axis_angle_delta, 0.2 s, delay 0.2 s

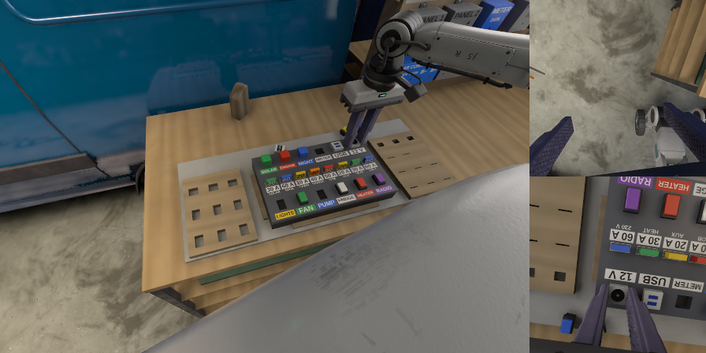R 421 -453 60, 0 0 -100, 21 98 0, 25. L 350 400 276, 0 0 -100, 20 -98 0, 128. Base. Head -28 53. Camera 135 -35 505, 53 -28 -80, -47 -88 0

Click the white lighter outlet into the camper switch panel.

right position: 0.0 0.0 0.2; gripper: 3.6
left position: 0.0 0.0 -0.1
base: 0.0 0.0 0.0
head: -0.1 0.0
